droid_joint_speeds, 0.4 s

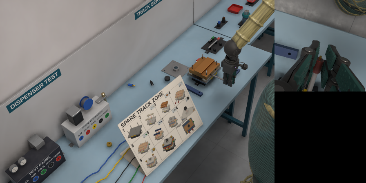R joints 143 31 24 135 -72 -41 58, 523 -193 84, 0 -1 -100, -18 98 -1, 14. Torso joints 644. Base. Camera -333 953 1440, 60 -38 -70, -62 -78 -11

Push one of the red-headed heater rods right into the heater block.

[-0.12, -0.02, 0.10, -0.24, 0.14, -0.09, -0.16, 1.00, -0.002, 0.000, 0.000, 0.000]
